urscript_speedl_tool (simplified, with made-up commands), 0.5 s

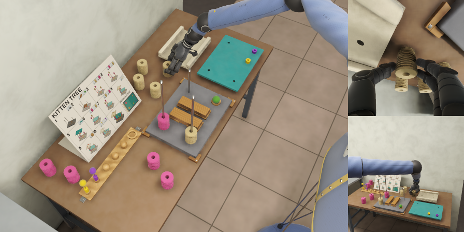R -41 1437 1302, -50 86 0, -2 -1 -100, 48, tips 0 -36 177, 15 34 179, -15 35 178. Base. Camera 1501, -1 83 56, 100 1 0

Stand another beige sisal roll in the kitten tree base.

speedl(in_tool([0.000, 0.000, 0.000, 0.00, 0.00, 0.00]), a=5)
rq_move(205)
set_thumb([0.000, 0.054, -0.021])
set_index([0.000, -0.042, -0.013])
set_middle([0.000, -0.043, -0.013])
set_base([0.000, 0.000, 0.000])
